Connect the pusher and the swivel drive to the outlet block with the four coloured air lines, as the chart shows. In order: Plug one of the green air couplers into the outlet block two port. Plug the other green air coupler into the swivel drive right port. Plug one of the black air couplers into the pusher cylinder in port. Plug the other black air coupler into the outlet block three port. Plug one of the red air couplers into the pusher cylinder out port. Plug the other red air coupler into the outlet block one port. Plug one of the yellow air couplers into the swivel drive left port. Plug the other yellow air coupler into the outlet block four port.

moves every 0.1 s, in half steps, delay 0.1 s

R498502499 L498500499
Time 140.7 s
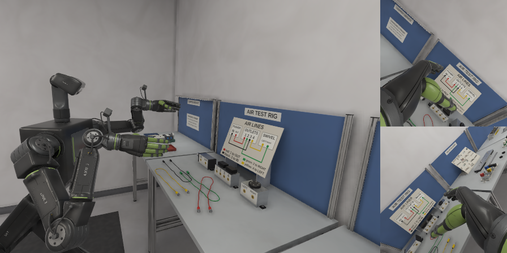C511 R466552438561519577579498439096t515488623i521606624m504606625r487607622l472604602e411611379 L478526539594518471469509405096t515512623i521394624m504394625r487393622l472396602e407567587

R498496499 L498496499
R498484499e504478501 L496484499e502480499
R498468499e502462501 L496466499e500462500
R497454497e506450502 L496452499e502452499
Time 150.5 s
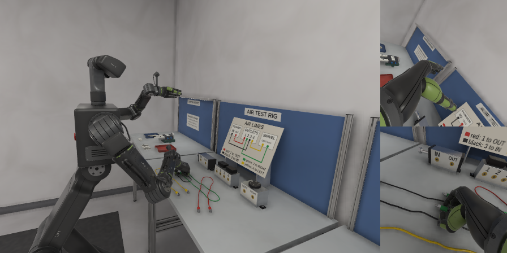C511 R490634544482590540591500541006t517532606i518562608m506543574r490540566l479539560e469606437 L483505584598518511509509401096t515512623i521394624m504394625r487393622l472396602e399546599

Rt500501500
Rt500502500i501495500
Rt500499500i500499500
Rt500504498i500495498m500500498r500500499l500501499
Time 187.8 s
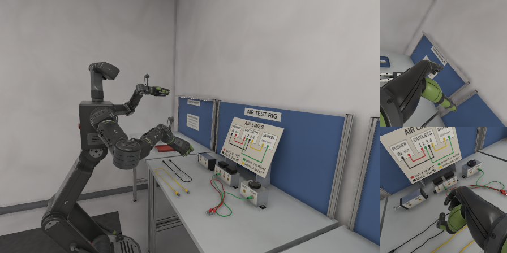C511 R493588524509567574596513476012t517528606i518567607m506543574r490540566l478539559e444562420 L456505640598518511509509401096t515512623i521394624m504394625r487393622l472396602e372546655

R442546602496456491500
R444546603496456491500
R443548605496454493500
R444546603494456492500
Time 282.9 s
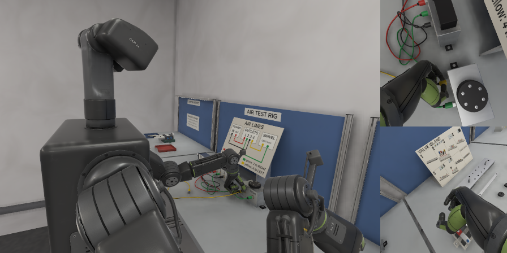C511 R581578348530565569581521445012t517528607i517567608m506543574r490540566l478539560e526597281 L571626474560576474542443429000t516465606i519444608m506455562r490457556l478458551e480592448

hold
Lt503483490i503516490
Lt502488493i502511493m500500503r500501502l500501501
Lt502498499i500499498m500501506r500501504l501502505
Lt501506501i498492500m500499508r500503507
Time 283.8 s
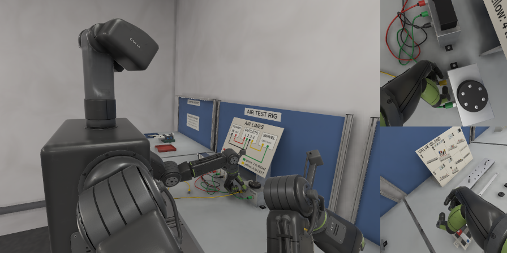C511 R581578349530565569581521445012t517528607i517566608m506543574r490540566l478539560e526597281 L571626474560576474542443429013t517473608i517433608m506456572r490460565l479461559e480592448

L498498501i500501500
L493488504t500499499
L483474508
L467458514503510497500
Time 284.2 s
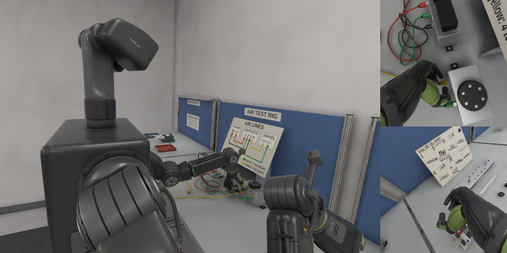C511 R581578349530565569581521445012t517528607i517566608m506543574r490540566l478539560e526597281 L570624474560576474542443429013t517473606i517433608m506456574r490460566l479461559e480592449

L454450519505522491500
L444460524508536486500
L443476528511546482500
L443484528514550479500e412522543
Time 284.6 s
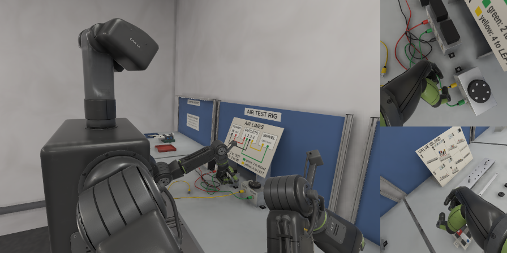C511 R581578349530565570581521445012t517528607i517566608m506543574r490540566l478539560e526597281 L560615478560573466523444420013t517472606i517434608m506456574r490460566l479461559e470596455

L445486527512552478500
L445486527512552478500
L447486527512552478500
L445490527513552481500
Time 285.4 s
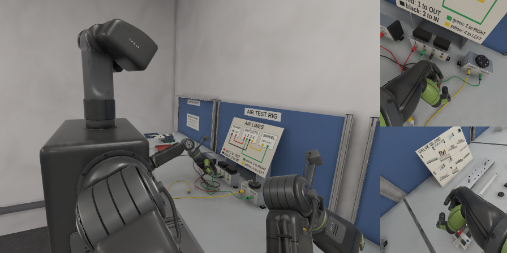C511 R580578349530565570581521445012t517528607i517566608m506543574r490540566l478539560e526597281 L536610487544567440445468423012t517472606i517434608m506456574r490460566l479461559e436598468

L449508522518554486500
L449514520518552488500
L448518515520552489500
L449524511521552491500
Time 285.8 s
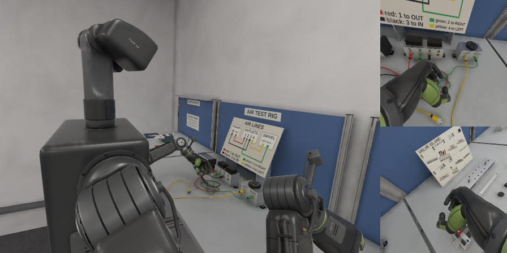C511 R580578348530565570581521445012t517528607i517566608m506543574r490540566l478539560e526598281 L524612491526572436417483447012t517472606i517434608m506456574r490460566l479461559e429594471

L452530510525552492500
L452534508525552492500
L450534508524550494500
L455534507524548496500
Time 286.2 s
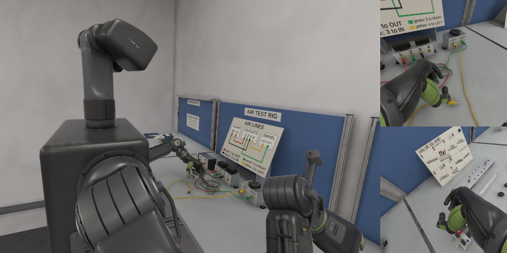C511 R580578348530565570581521445012t517528607i517567608m506543574r490540566l478539560e526598280 L512619493508582444402496480012t517472606i517434608m506456574r490460566l479461559e426592473

L461530506522542495500
L472522505516530496500
L482514504509518498500
L491506502504510499500
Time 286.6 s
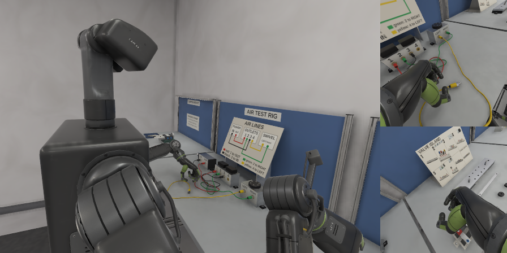C511 R580578348530565570581521445012t517528607i517566608m506543574r490540566l478539560e526598280 L504624494497589455400500506012t517472606i517434608m506456574r490460566l479461559e424591474

hold
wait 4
L503504503
hold
hold
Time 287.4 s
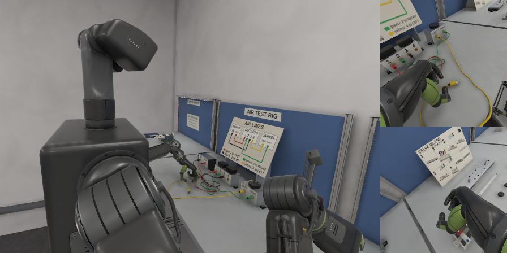C511 R580578348530565569581521445012t517528607i517566608m506543574r490540566l478539560e526597280 L504625494496590457400500509012t517472606i517434608m506456574r490460566l479461559e424591474

hold
L502508494
L502518486
L502530478499502502500
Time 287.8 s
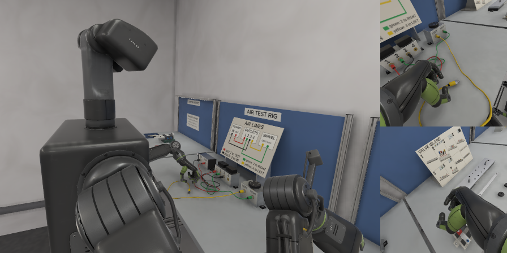C511 R580578348530565569581521445012t517528607i517566608m506543574r490540566l478539560e526597280 L504626493496590457400500509012t517472606i517434608m506456574r490460566l479461559e424591474

L503538474499504502500
L502538478
L499534487
L499524496
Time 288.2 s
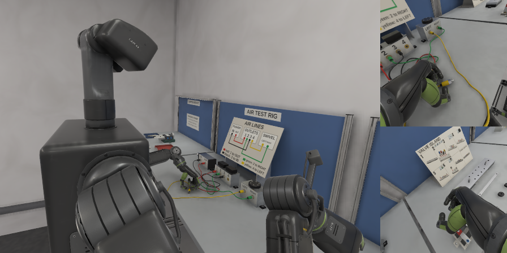C511 R580578348530565570581521445012t517528607i517566608m506543574r490540566l478539560e526598280 L504633487495590457401499511012t517472606i517434608m506456574r490460566l479461559e423594471

L500516500
L501510502
hold
Li500500501
hold
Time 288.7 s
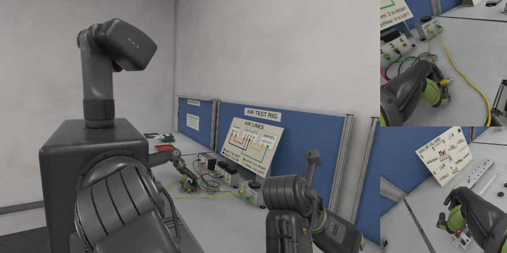C511 R580578348530565570581521445012t517528607i517566608m506543574r490540566l478539560e526597281 L504635487495590457401500511012t518473606i518435607m506456574r490460566l479461559e423595470

Lt500495500i500504501
hold
Li500504501
Li500504501
Lt499498501i500504501
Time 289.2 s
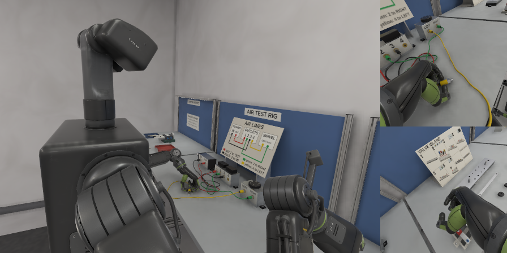C511 R580578348530565570581521445012t517528607i517566608m506543574r490540566l478539560e526598281 L505635487496590457401500511006t518468606i518438607m506456574r490460566l479461559e423595470

Li500504501
Lt499497501i500504501
Lt500499500i500500501
Lt500498498i501503498m500500499
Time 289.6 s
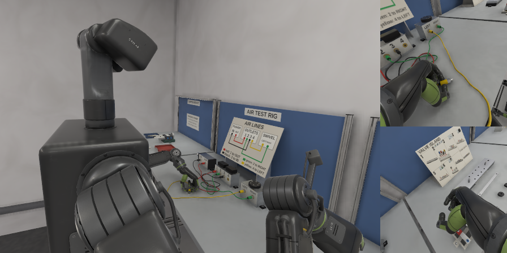C511 R580578348530565570581521445012t517528607i517566608m506543574r490540566l478539560e526597281 L505635487496590457401500511002t518466607i518441608m506456574r490460566l479461559e423595470

Lt500494496i501506496m500500497r500500497l500500498
Lt501492495i502509495l501500497
Lm500500497r500500497
Lt500492497i501508497m500500497r500500497l501499497
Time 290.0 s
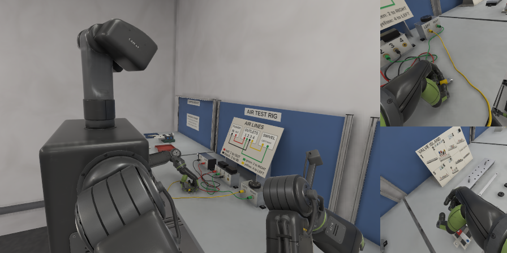C511 R580578348530565570581521445012t517528607i517566608m506543574r490540566l478539560e526598281 L505636487495590457401500511001t518465605i519443606m506456571r490460563l479461557e423595470

Lt500492497m500500497r500500497
Lm500500497l500500498
L499504502m500500497r500500497l500500498
L499492502
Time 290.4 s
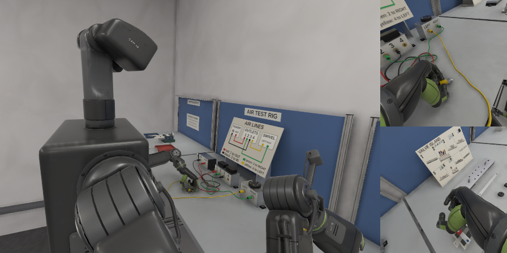C511 R580578348530565570581521445012t517528607i517567608m506543574r490540566l478539560e526597281 L505635487495590457401500511001t518465605i519443606m507456568r490460560l479461555e423595470

L501476502498498499500m500500497r500499497l500499498
L509452506497488497500t501493497i501507497m500500497l500499498
L516438510495476495500t501497499i501504499
L526444513492462492500i501503499m500499498r500499499l500499499
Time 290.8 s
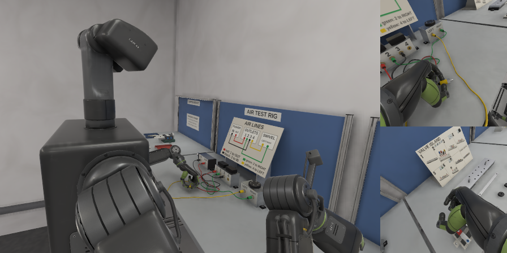C511 R580578348530565570581521445012t517528607i517567608m506543574r490540566l478539560e526598281 L506628487499590455400501505001t518465605i518443607m507456564r490459557l479460552e422594471

L532462513489452489500
L534476513489446487500i500504498r499498499l500499499
L533482515489446487500
L533484515487446486500t500496498i500505497
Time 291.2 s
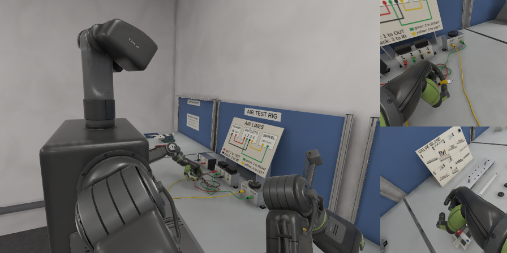C511 R580578348530565570581521445012t517528607i517566608m506543574r490540566l478539560e526597281 L513620490523585453405508469002t518466606i518442608m507455563r490458556l478459551e418597468

L534484513487444486500t500497499i501504498e494534461
L534486511489444487500e503538457
L534488511490444489500t501496498i501505497e514538454
L536490512490444491500i501504498e530542450
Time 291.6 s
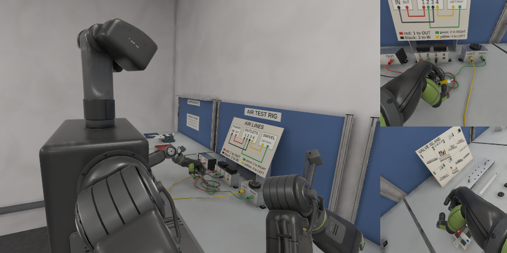C511 R580578348530565569581521445012t517528607i517566608m506543574r490540566l478539560e526597281 L521616493549578461427512433002t518466606i519442608m507455563r490457556l478459551e416603460

L536492512491444494500t501495498i501505497
L538498512495442497500t500494498i501506497
L538502512496442499500t500493497i501507496
L540506513497442503500i501508496
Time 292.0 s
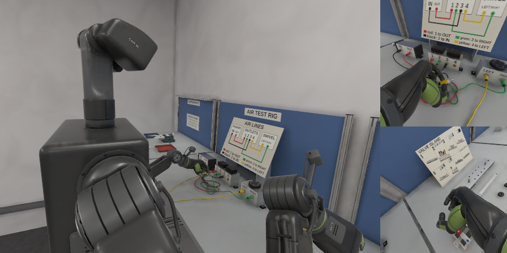C511 R580578348530565569581521445012t517528607i517566608m506543574r490540566l478539560e526597280 L529614496565573481461511408002t518465606i519443607m507455563r490457556l478459551e425612449

L541512511500442508500t501492496i502509495
L541518511502442515500e587504461
L541526511503444519500t502490496e573486499
L540530515503446521500i501509495e570472523
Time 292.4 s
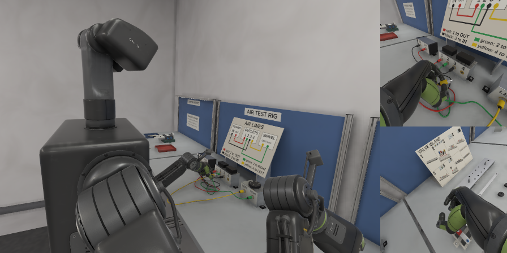C511 R581578348530565569581521445012t517528607i517566608m506543574r490540566l478539560e526597281 L537617499562578508501509400001t518465606i519443607m507455563r490457556l478459551e444616437

L538532514502448523500e577462531
L533530515504450524500e581456530
L529526514505456522500e581452524
L522518510502468515500e564460515
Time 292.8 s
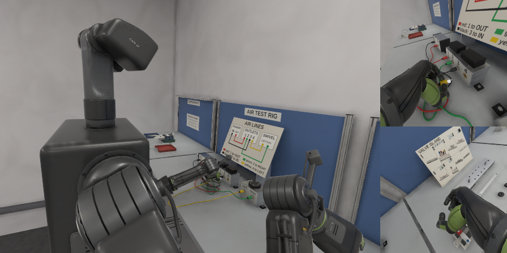C511 R581578349530565569581521445012t517528607i517567608m506543574r490540566l478539560e526597281 L544624502541586529536514408001t518465606i518443607m507455563r490457556l478459551e460609443

L513510507499480510500e542470507
L505506505t500494497i501507497
Lt500496498i501504498
hold
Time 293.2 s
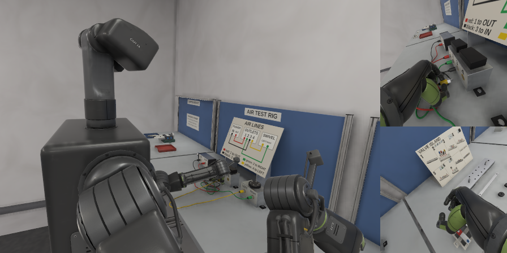C511 R581578349530565569581521445012t517528607i517566608m506543574r490540566l478539560e526597281 L547626503532588534546517413001t518465606i518443608m507455563r490457556l478459551e469602446

L498500501500500500500
L499500502
L507502504
L516502508
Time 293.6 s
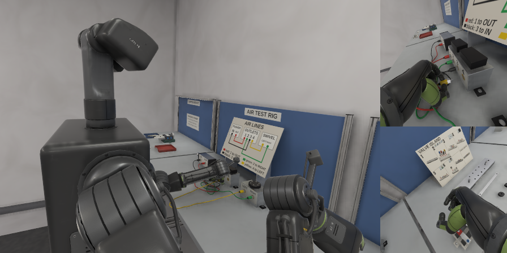C511 R581578349530565570581521445012t517528607i517566608m506543574r490540566l478539560e526597281 L547626503532588534546517413002t518466606i519443608m507455563r490457556l478459551e469602446

L522502512501502498500
L526500513
L522500510
L516498508
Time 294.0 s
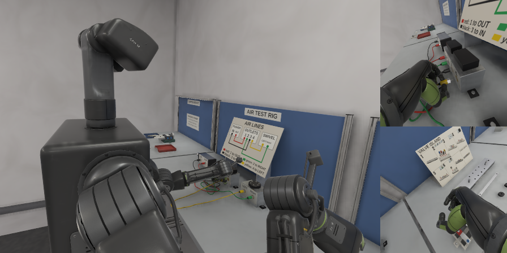C511 R581578349530565569581521445012t517528607i517567608m506543574r490540566l478539560e526597281 L552626506533588534546517413002t518466606i519443608m507455563r490457556l478459551e473600446

L511500507
L509500506
L507500504
Li501505498
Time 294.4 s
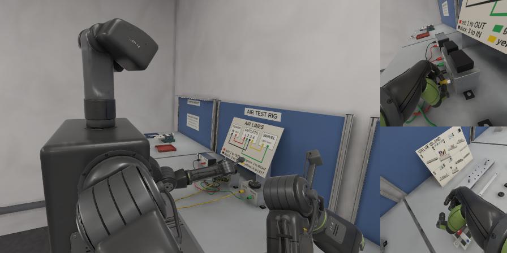C511 R581578349530565569581521445012t517528607i517566608m506543574r490540566l478539560e526597281 L554626507532588534546517413002t517465606i519443607m507455563r490457556l478459551e476597446

Lt502495498i501506497
Lt502494498i501507497
Lt502492497i501508496
L503500503t502488494i502512493m500500501l500500501
